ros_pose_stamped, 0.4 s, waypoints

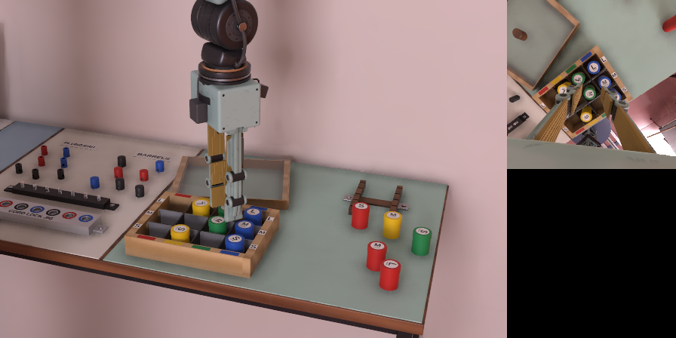R 480 416 89, 1 0 -100, 58 -82 0, 50. Base. Camera 677 -787 740, -11 89 -43, 99 13 2
pose: {position: {x: 0.4795, y: 0.4158, z: 0.0888}, orientation: {x: -0.953, y: -0.303, z: -0.005, w: 0.001}}
gripper: {position: 0.0498}
base: {forward: 0.0000, left: 0.0000, turn_left: 0.000}

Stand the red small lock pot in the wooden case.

pose: {position: {x: 0.6271, y: 0.4767, z: 0.0979}, orientation: {x: -0.953, y: -0.303, z: -0.002, w: 0.000}}
base: {forward: -0.0001, left: 0.0000, turn_left: 0.000}
